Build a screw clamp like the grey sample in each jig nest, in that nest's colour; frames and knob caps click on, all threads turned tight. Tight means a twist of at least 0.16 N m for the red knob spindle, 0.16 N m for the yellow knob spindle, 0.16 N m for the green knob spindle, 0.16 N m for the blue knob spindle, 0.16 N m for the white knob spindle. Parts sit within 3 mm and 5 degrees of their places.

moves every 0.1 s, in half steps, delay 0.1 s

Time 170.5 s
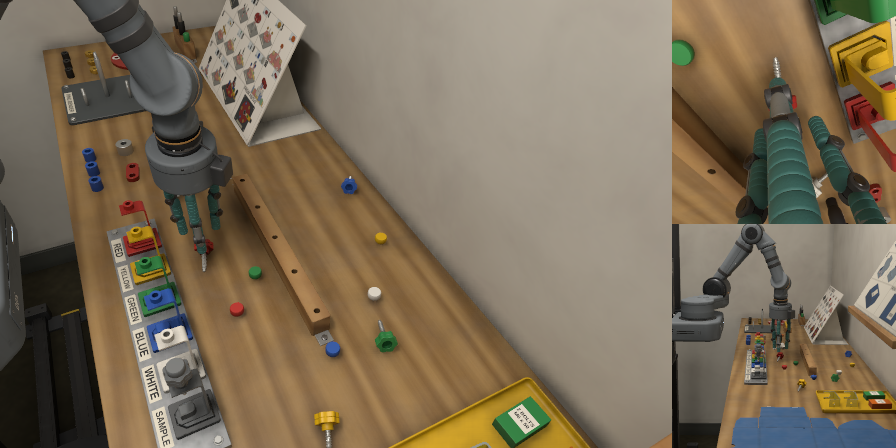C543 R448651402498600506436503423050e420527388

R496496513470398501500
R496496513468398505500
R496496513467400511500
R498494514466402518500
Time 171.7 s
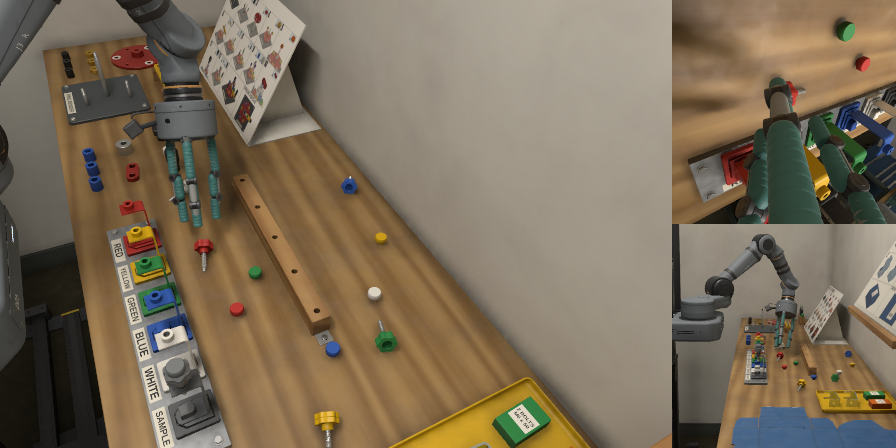C543 R446651411510587451593475474050e417540418

hold
hold
R501508496500502500500
R503518491500504500492
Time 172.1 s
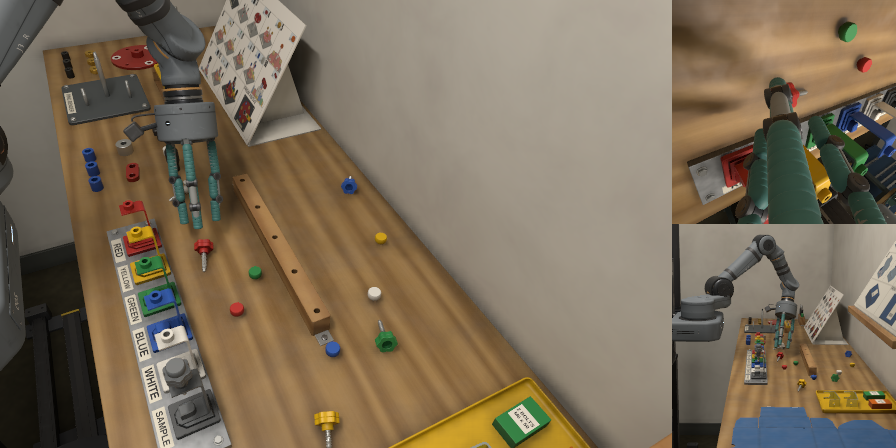C543 R446651411510587451593475474050e418540418

R504528485
R503532483
R503530483
R504526485
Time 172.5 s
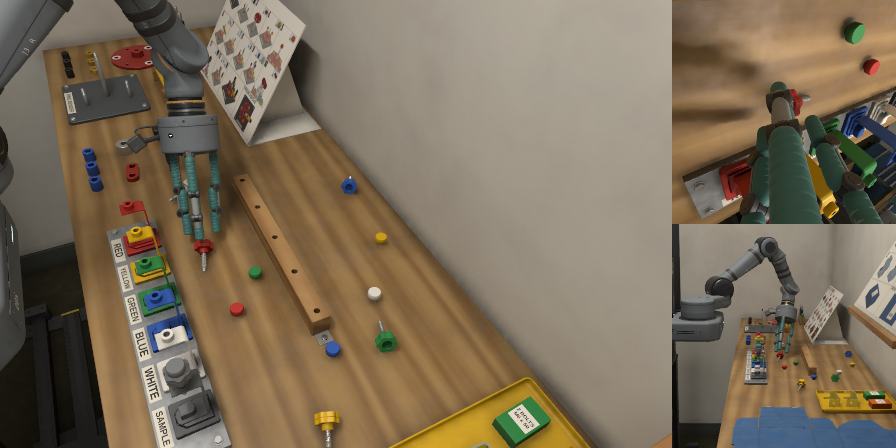C543 R447657407509586451593475473042e421544420

R502518489
R501510494502500500460
R500502498502500500460
R500500500500500500460
